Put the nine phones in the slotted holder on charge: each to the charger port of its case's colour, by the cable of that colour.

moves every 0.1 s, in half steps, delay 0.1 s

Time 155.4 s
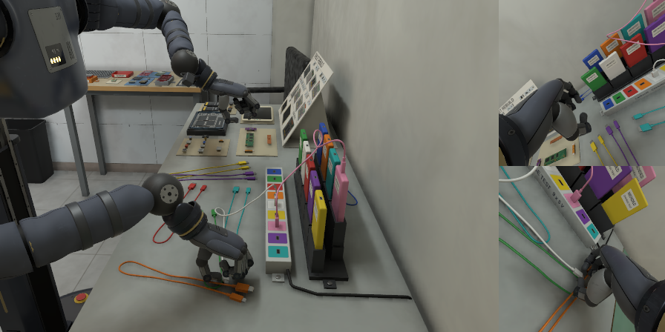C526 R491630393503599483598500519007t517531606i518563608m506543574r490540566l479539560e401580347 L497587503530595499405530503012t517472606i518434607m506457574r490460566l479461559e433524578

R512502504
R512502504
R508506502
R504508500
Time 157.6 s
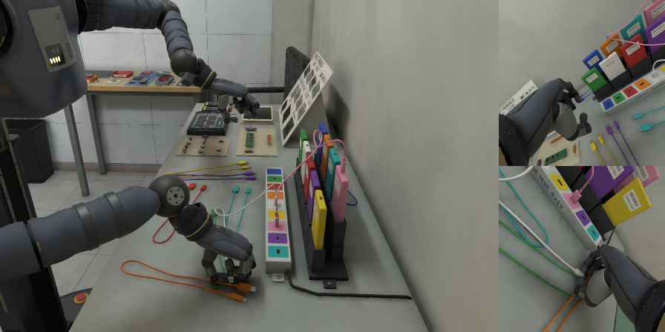C526 R493630393503599483598500520001t518533607i519556608m507543568r490540561l479540555e403581348 L496587502531595499405531505013t517473606i518433607m506457574r490460566l479461559e435525577

R500466498 L502490440510522492500e541502475
R500452498504498500500i504482487m500500497r500501497l500501498 L500488434512526490500e545502469
R500438498510494502500 L498488432512530490500e541502469
R500426504524488501500 L494490432514532490500e537504471
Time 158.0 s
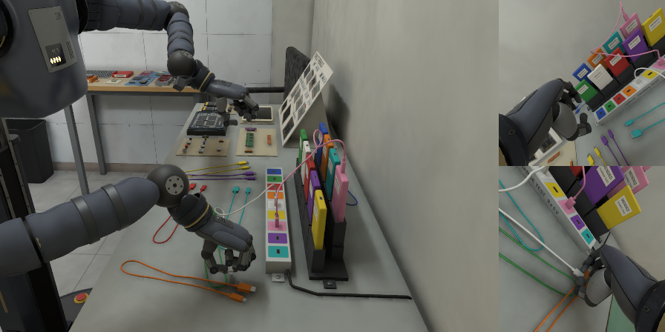C526 R493620393503599487598499521001t518533607i519556608m507543565r490541557l478540552e404578344 L497584487537593500410535526013t517473606i518433607m506457574r490460566l479461559e444526571

R498420514536482503500m500501498r500501499l500501499 L492490436514534488500e533500471
R495428534548476502500 L490490436514534488500e533496471
R492442554556472502500 L488490438514534490500
R490464568560470502500m500501500r499501499l500501499 L486492438514534490500
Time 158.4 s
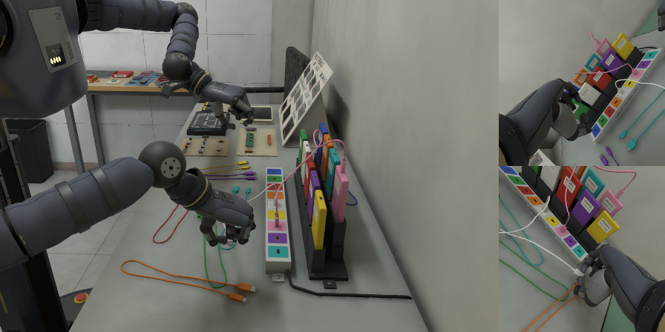C526 R492607400502599514594493534002t518533607i519556608m507544563r490542557l478541552e404571337 L495582475544590500421538548013t517473606i518433607m506457574r490460566l479461559e451525564

R492482574560470504500 L482492441514534488500
R493494578560470504500 L478492441514534488500e531490465
R493500580562470502500 L476494439514532490500
R491502584562470502500 L470500439514532490500
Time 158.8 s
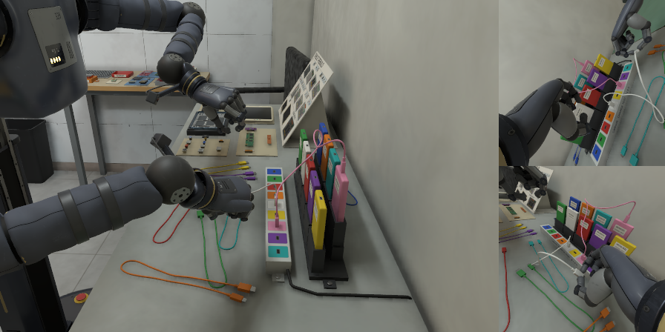C526 R490602417492584554585477548002t518533607i519556608m507545563r490542556l478542551e406574340 L491580462551586498439538570013t517473606i518433607m506457574r490460566l479461559e458524557

R491500586560472502500 L464506441512530490500
R491496584552476502500 L464512451510526492500
R491496578540480501500 L471518461508522494500e521504465
R492498562528486501500 L483518471506516496500e515504473
